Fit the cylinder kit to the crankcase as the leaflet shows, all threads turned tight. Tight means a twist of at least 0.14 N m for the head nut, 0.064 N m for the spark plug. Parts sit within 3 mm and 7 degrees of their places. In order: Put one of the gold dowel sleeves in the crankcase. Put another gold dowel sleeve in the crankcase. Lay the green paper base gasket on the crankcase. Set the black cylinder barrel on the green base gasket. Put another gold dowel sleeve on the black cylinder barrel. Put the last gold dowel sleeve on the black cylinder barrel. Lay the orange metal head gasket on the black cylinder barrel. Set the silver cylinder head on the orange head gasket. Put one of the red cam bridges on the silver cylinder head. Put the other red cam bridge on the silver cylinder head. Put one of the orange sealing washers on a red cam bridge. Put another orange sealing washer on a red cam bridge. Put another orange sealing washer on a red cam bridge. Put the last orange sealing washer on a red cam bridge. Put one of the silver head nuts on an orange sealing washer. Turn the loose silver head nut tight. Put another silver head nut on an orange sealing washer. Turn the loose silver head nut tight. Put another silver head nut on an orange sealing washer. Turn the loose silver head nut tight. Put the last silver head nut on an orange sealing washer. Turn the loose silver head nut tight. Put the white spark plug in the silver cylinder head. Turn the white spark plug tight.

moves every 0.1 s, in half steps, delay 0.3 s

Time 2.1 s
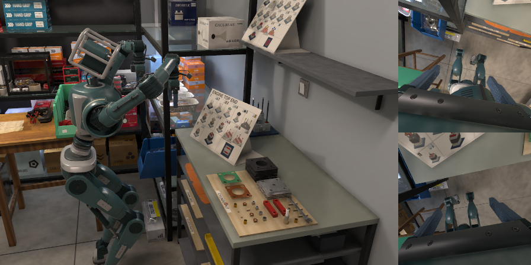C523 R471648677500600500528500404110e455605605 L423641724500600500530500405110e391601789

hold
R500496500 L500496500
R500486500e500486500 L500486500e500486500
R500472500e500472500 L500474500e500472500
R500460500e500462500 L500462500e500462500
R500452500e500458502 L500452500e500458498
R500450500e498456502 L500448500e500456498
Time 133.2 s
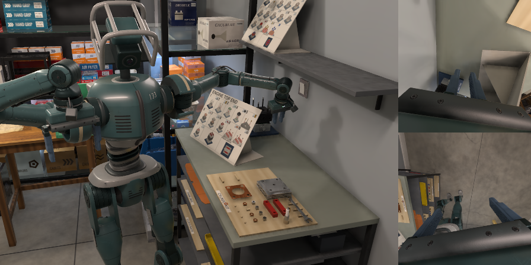C523 R422611461500600500418500443110e354584473 L600665654500594533409513461023e532611662

L489534373490452499500
L489534373492452501500
L489534375492452501500
L489534375492452501500
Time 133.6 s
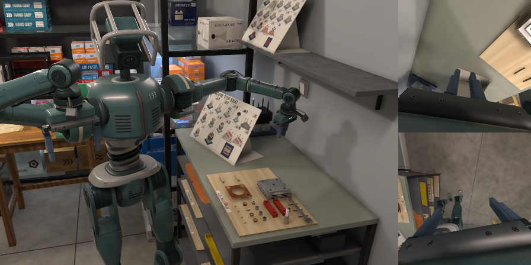C523 R422611461500600500418500443110e354584473 L598672626492597523428510431023e543612653

L489534375492454503500
L489536375494454506500
L489536375496452506500
L489536375495450508500
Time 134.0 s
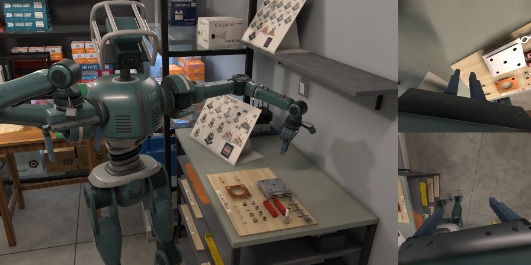C523 R422611461500600500418500443110e354584473 L596680599484598513457505410023e552614640

L491534373495450508500e528512416
L491534373497452508500e523512409
L491534375497456508500e517520407
L492542389499460510500e511528405
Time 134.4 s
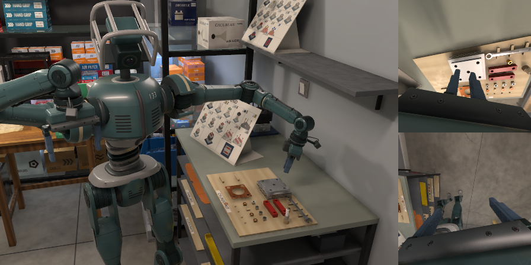C523 R422611461500600500418500443110e354584473 L594688572476597503491501400023e560617622

L495548407499464510500
L496550442500478506500
L498544476
L500526496
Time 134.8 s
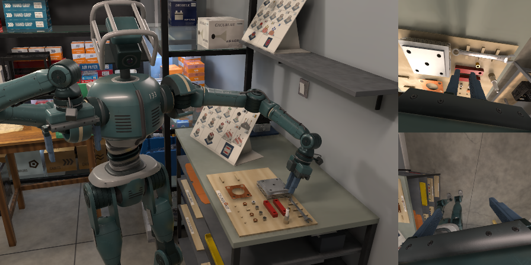C523 R422611461500600500418500443110e354584473 L593697546470595494523501403023e562622602

hold
hold
hold
hold
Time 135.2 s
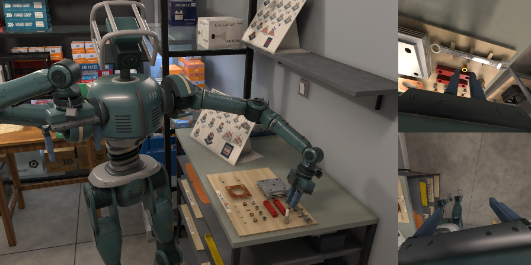C523 R422611461500600500418500443110e354584473 L592704541469595492529501404023e562626597

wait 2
L504510502498500500500
L504518504
L502522502
L500518500
L500516500
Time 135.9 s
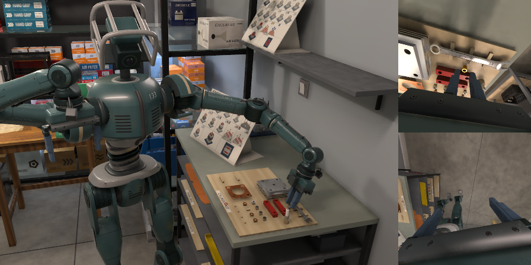C523 R422611461500600500418500443110e354584473 L593705542469595491529500404023e562627597

L500516500
L500512500
hold
hold
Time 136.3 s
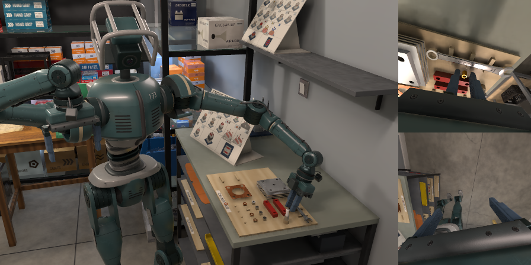C523 R422611461500600500418500443110e354584473 L593709542469595491529500404023e561629596

L500500500500500500486
hold
hold
hold
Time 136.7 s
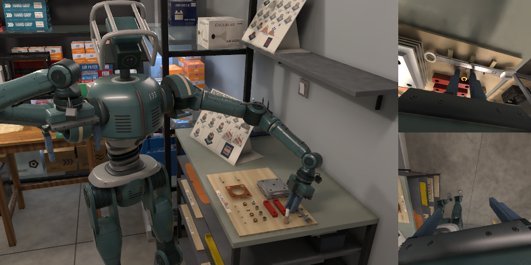C523 R422611461500600500418500443110e354584473 L593710542469595491529500404023e561629595

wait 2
L500498500
L500482500
L500462500
L500450500
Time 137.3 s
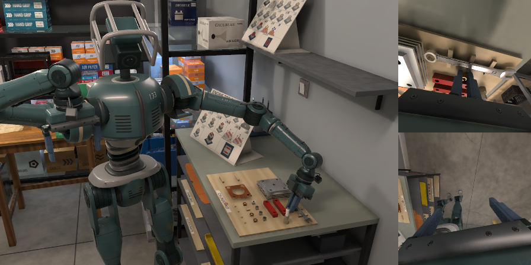C523 R422611461500600500418500443110e354584473 L593710542469595491529500404011e561629596

L500446500
L500452500
L500462500e503478508
L500478502
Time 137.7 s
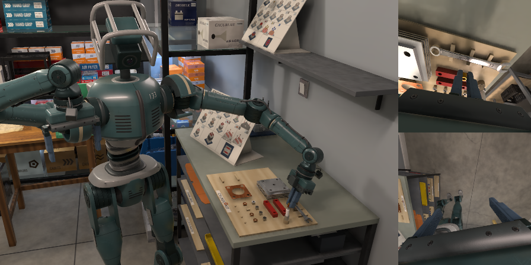C523 R422611461500600500418500443110e354584473 L593702542469595490529500404011e562625599

hold
hold
hold
hold
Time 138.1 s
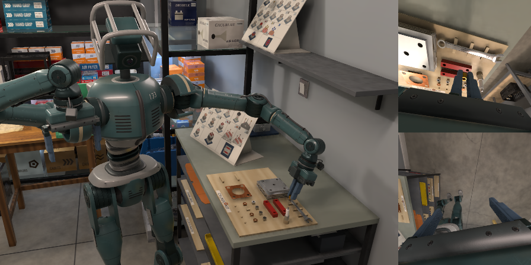C523 R422611461500600500418500443110e354584473 L593695542469595490529500404011e563622601

B499500500
B493503500
B482507500
B468511500
B457515499
B449518499
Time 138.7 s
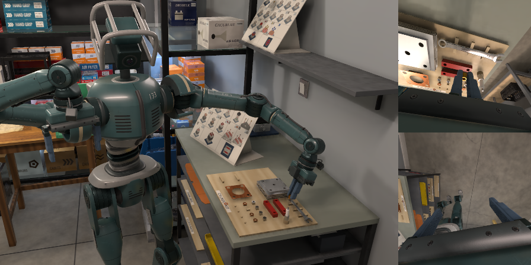C523 R422612462500600501418500443110e353584476 L592695543469595491529500404011e562622604

L500500500 B444520499
B442521500
B443521500
B448519499
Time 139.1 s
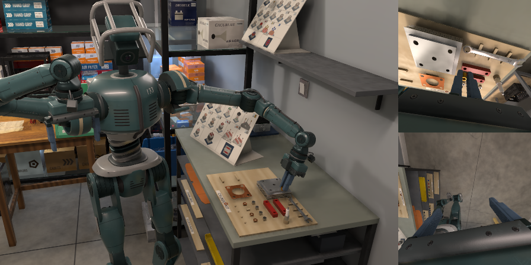C523 R416611482500600501418500443110e347584498 L587695563469595491529500404011e556622625

B456516499
B467512500
B479507500
hold
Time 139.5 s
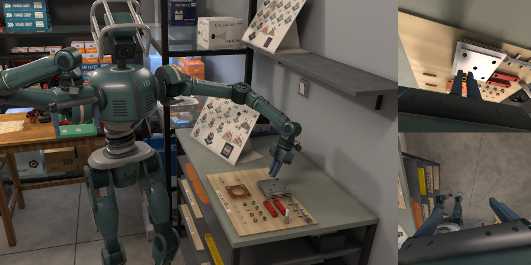C523 R409611507500600500418500443110e340584521 L580695587469595490529500404011e549622648

hold
hold
hold
hold
